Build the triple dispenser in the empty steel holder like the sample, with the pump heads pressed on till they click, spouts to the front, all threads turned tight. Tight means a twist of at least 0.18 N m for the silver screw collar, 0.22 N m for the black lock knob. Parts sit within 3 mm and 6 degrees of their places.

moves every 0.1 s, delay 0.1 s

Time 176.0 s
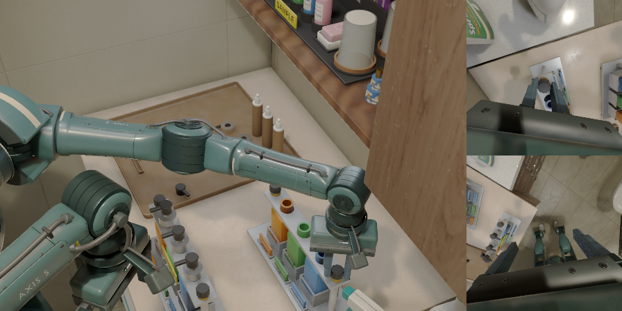C543 R463682364499600500461500408110e413638309 L546735418499600499402499522025e479683451

L500501501500555499500
L500501501500556499500
L500501501500556499500
L501501501500557500500
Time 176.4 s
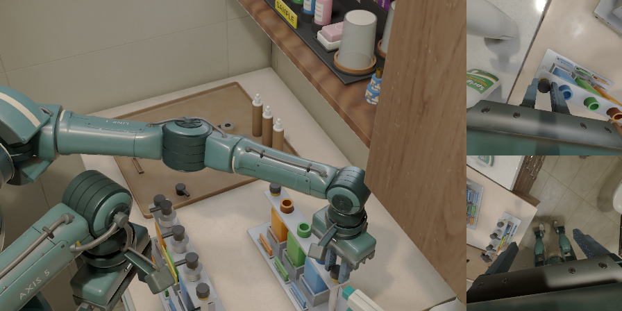C543 R463682364499600500461500408110e413638309 L546735418499600499447500585025e479683452

L501501501500553500500
L501501501500541500500
L500501501500525500500
L500501501500512500500
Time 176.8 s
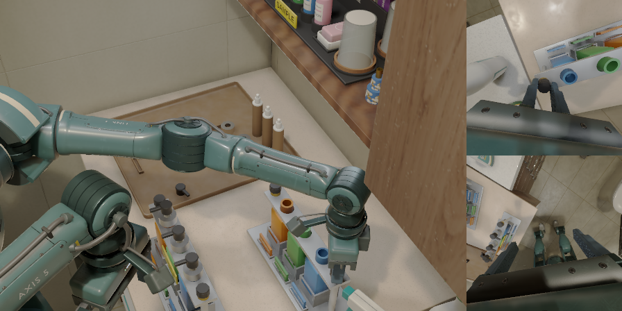C543 R463682364499600500461500408110e413638309 L546735419499600500517500599025e479682451

hold
hold
L501501500500500500510
L501501500500500500508
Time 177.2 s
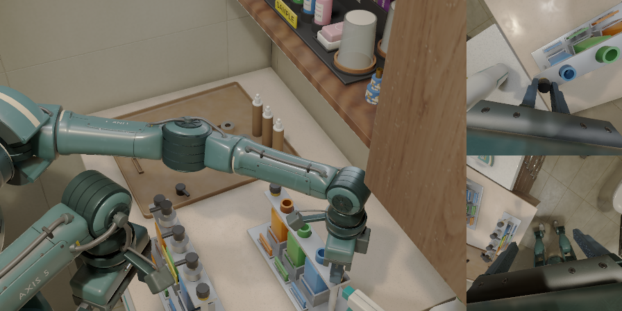C543 R463682364499600500461500408110e413638309 L546735419499600500527500596025e479683452

L500500500
hold
L500499500500497500500
L500500500500484500500e499498502
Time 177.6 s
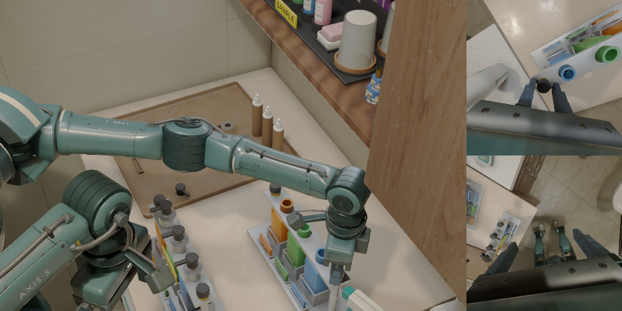C543 R463682365499600500461500408110e413638309 L546735419499600500527500596033e479683452

L500500500500469500500
L500500500500456500500
L500500500500449500500
L500500500500445500500
